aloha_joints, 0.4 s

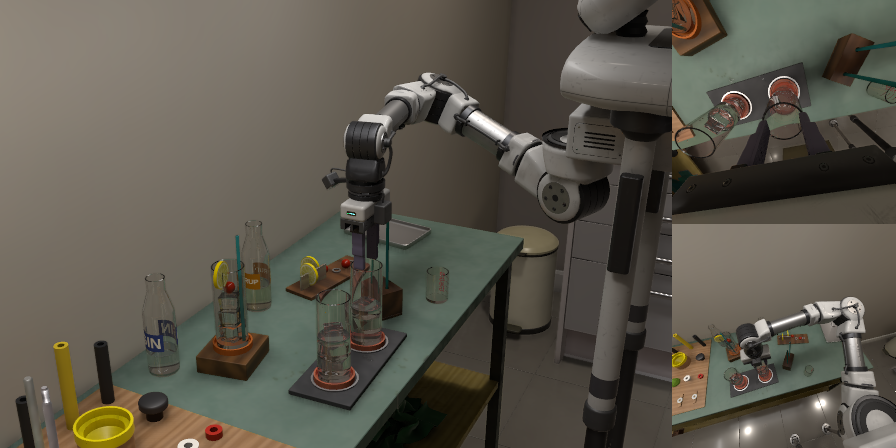R joints 22 109 -80 119 -68 89 98, 546 268 1041, -1 1 -100, 0 -100 -1, 42. Torso joints 652. Base. Camera -78 1536 1701, 44 -81 -39, -88 -47 -1
[0.382, 1.899, -1.394, 2.070, -1.191, 1.554, 1.719, 0.38, 0.652, 0.000, 0.000, 0.000]

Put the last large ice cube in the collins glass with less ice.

[0.396, 1.911, -1.370, 2.057, -1.169, 1.573, 1.701, 0.44, 0.652, 0.000, 0.000, 0.000]
